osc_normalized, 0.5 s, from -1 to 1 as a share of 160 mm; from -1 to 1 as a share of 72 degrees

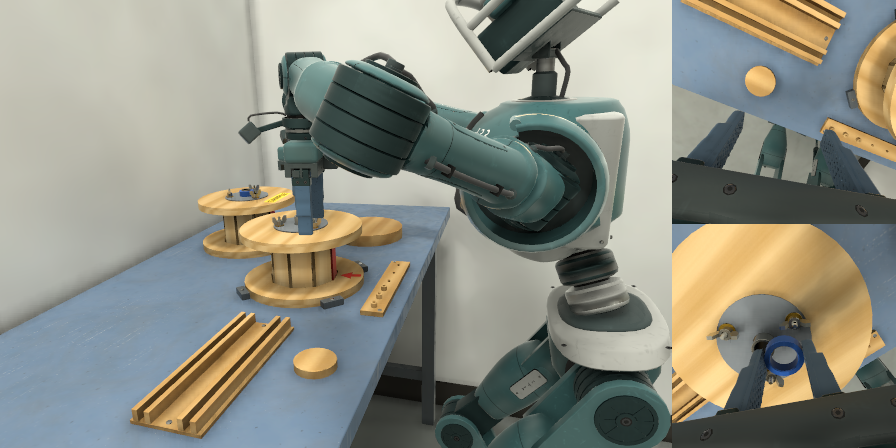R 479 -51 179, 0 -1 -100, -45 -89 1, 37. L 358 230 225, 1 0 -100, 18 -98 1, 80. Base. Camera 81 905 424, 32 -91 -28, -95 -32 -5

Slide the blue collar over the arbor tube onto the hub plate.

[0.056, 0.101, -0.019, 0.000, 0.000, 0.000, 1.00, 0.000, 0.000, 0.000, 0.000, 0.000, 0.000, -0.45, 0.000, 0.000, 0.000]
